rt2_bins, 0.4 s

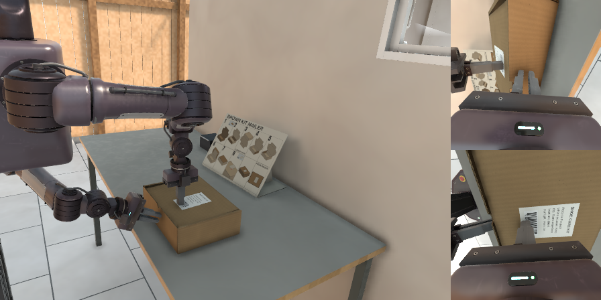R 464 19 903, 0 0 -100, 100 0 0, 0. L 374 14 866, 88 0 -47, -47 0 -88, 10. Base. Camera 47 -879 1461, 52 78 -34, 85 -53 6

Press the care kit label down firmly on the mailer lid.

0 127 129 129 128 128 128 255 128 128 128 128 128 128 232 128 128 128
